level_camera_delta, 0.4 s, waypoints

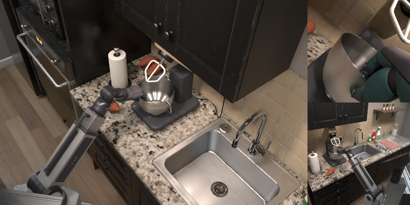R -72 1247 1194, 28 94 21, 75 -35 56, 0, tips 16 43 121, 20 58 122, 4 53 123, -12 56 119, -28 67 108. Camera 2321, 0 73 68, 100 0 0

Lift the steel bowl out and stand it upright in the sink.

R500485500501501499501t505533479i500485495m501487494r500496498l500498500
